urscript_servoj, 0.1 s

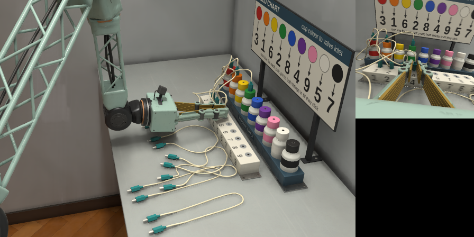R joints 34 51 125 -124 81 -3, 531 -679 925, 0 -99 -13, -100 0 0, 14. Torso joints 37. Base. Camera -559 -277 1630, 82 -19 -54, -24 -97 -1
servoj([0.6014, 0.8978, 2.1858, -2.1652, 1.4091, -0.0477])
rq_move(234)
set_torso([0.037])
set_base([0.000, 0.000, 0.0000])

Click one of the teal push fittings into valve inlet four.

servoj([0.6019, 0.9117, 2.1821, -2.1663, 1.4046, -0.0414])
rq_move(255)
